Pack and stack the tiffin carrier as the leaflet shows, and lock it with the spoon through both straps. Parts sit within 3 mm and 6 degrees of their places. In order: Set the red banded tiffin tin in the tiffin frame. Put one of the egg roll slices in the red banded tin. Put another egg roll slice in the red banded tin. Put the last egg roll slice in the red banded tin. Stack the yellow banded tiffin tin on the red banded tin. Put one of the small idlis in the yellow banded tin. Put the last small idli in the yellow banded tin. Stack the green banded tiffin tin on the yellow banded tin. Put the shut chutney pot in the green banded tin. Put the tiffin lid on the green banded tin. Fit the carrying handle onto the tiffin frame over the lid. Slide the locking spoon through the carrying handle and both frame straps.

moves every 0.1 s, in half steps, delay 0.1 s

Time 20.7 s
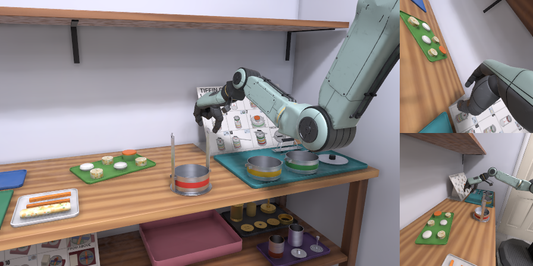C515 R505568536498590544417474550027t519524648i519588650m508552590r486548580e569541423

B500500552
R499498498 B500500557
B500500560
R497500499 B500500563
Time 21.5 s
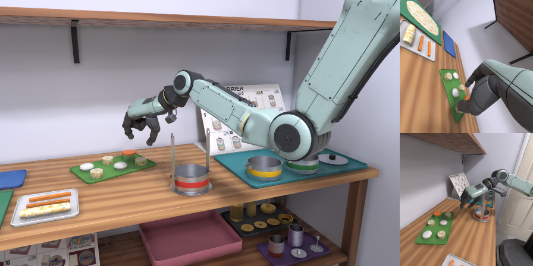C515 R453568495484590541405474519027t519525648i519588650m508552590r486548580e551541410

B500500563
B500500560
B500500556
B500500551
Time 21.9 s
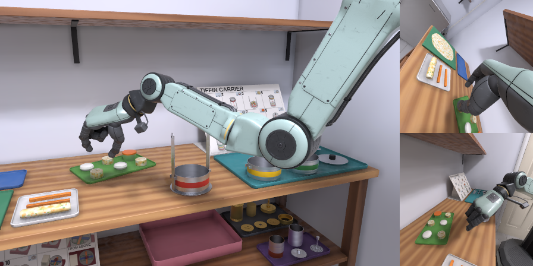C515 R428568461475590537403474498027t519525648i519588650m508552590r486548580e543541400

R503500501 B500500546
B500500540
R501500502 B500500534
B500500527
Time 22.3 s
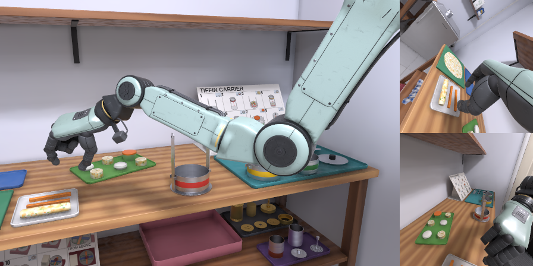C515 R417568437471590533405474485027t519525648i519588650m508552590r486548580e539541392

B500500519
R501500502 B500500511
R502500504 B501500504
B508500501
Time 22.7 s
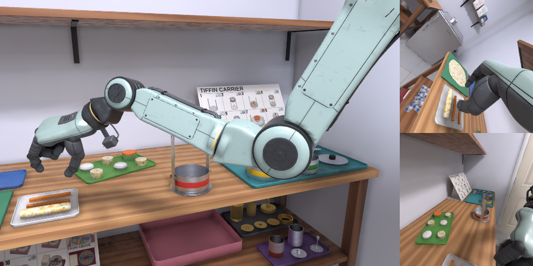C515 R413568428469590531405474480027t519525648i519588650m508552590r486548580e537541389

B520500500
B532500500
B542500499
B549500499
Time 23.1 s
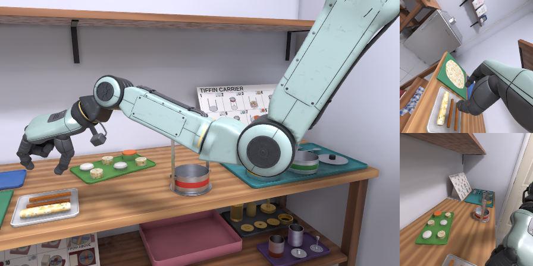C515 R404568431468590531406474480027t519524648i519588650m508552590r486548580e530541391

B552500500
B551500500
B547500500
R502498499 B539500500
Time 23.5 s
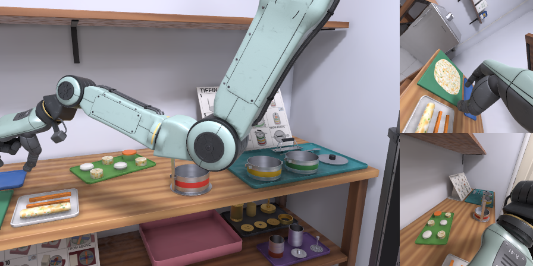C515 R382569438469590531405474480027t519524648i519588650m508552590r486548580e508541397

B528500500
B516500500
B505500497
B500500488
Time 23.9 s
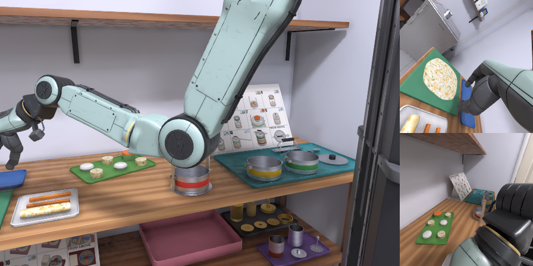C515 R371569441469590531405474480027t519524648i519588650m508552590r486548580e495541401

B499500475
R499500503 B500500463
R498502505 B500500453
R500502504500502500500 B500500447
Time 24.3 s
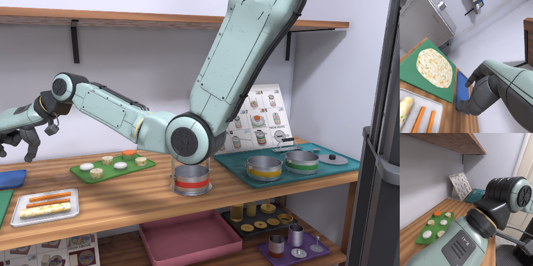C515 R378568457472590534404474489027t519524648i519588650m508552590r486548580e497541405

B500500445
B500500446
B500500451
B500500460
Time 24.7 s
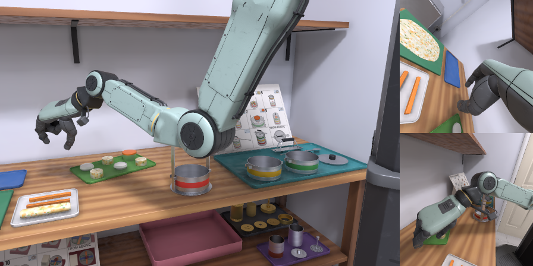C515 R394568486478590538404474506027t519524648i519588650m508552590r486548580e502541414

B500500472
B500500485
R498498496
hold
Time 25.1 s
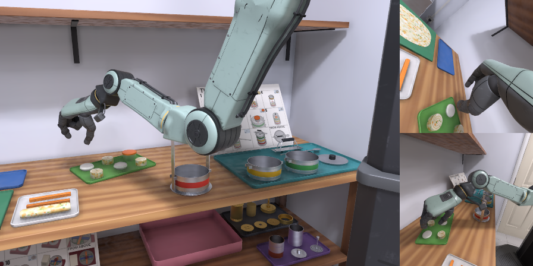C515 R402568497481590540404474513027t519524648i519588650m508552590r486548580e506541419

hold
R500500500500498500500
R500500500
hold
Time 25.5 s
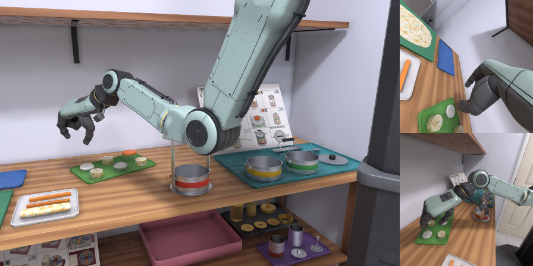C515 R402568497481590540404474512027t519524648i519588650m508552590r486548580e506541419

hold
R506512522505498496500
R512526545508496490500
R517538567510496484500
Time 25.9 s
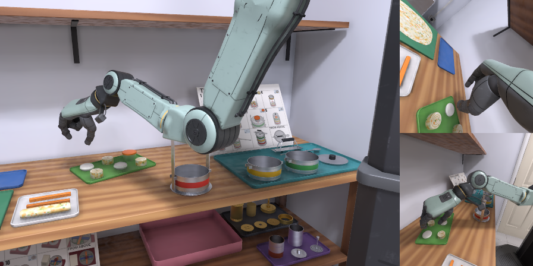C515 R403570500482589542403476510027t519524648i519588650m508552590r486548580e506541420

R519544579513498481500
R521546585515500480500
R522546582515500480500
R522544578514502483500
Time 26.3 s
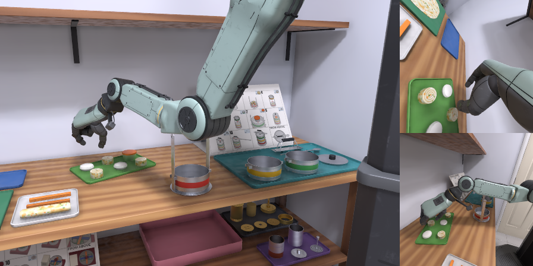C515 R407579515493587549401488507027t519524648i519588650m508552590r486548580e501536428

R521540570513504485500
R516528550508504490500
R511516530506504493500
R507508515
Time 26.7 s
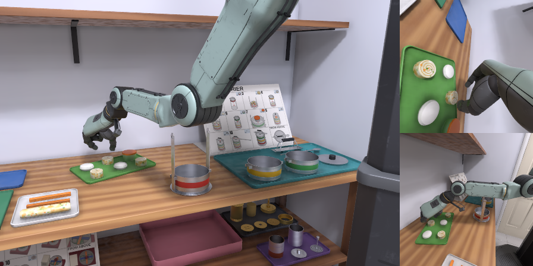C515 R412588531504583556400499509027t519524648i519588650m508552590r486548580e497531436

R501504506
hold
R501500502
hold
